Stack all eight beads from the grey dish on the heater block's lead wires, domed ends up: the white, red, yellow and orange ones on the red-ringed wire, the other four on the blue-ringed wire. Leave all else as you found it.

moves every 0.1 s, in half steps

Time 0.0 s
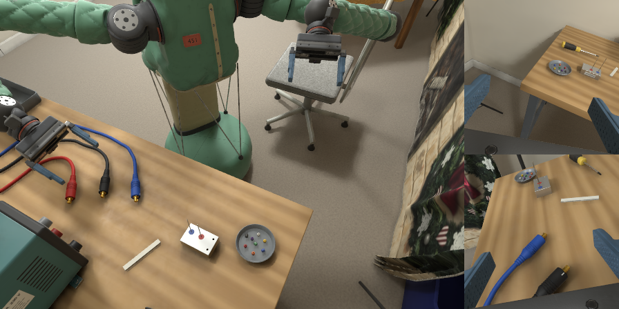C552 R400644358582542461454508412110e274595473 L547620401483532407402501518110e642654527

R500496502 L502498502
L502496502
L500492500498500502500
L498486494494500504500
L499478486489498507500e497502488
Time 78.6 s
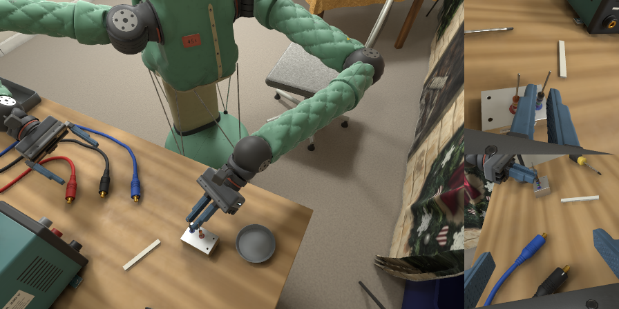C552 R400644358582542461454508412110e274595474 L469661324433550445437500577013e595641445

L500474502
L500452502
L500430504
L504424506e494462494
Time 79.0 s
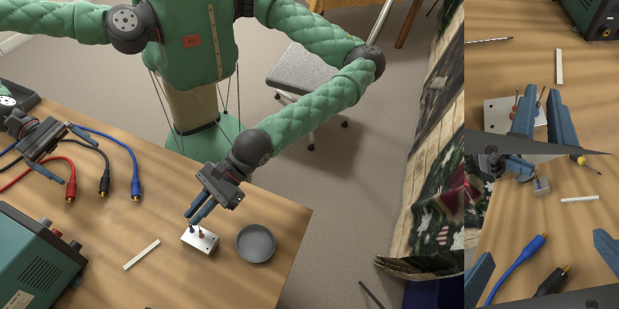C552 R400644358582542461454508412110e274595474 L469653324433550445437500577013e595637444

L515434513502500498500
L531452520504500494500
L548466529509500491500
L560472534511500487540
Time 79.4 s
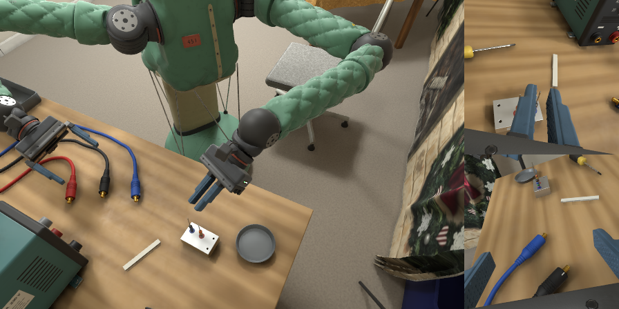C552 R400644358582542461454508412110e274595474 L475643328435554447436500577013e599628447

L556478534511500487540
L546480529509500489540
L532486522507500492540
L525490516504500494519
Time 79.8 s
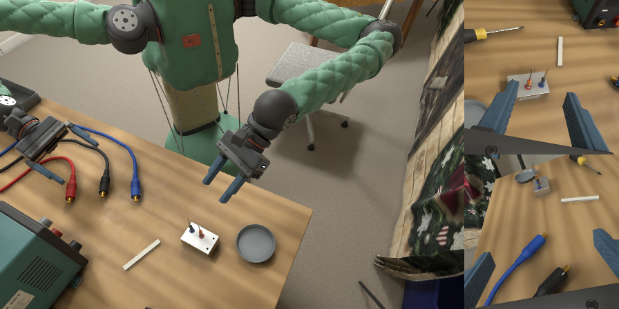C552 R400644358582542461454508412110e274595474 L485639334440563450436500577059e604622452

hold
L504496504
hold
hold
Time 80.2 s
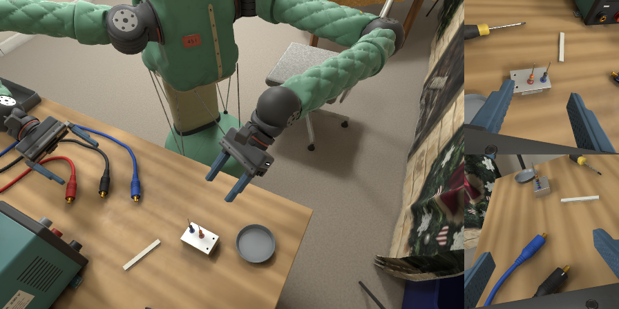C552 R400644358582542461454508412110e274595474 L486639334441564451436500577060e604622453

hold
hold
hold
hold
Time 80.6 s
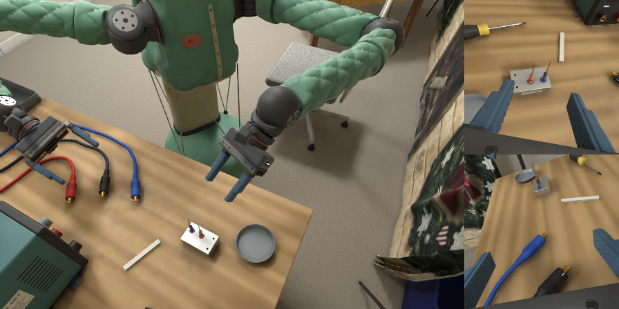C552 R400644358582542461454508412110e274595474 L486639334441564451436500577060e604622453

hold
hold
hold
hold
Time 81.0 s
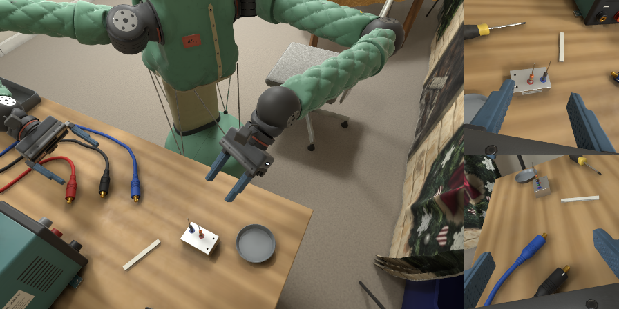C552 R400644358582542461454508412110e274595474 L486639334441564451436500577060e604622453

done
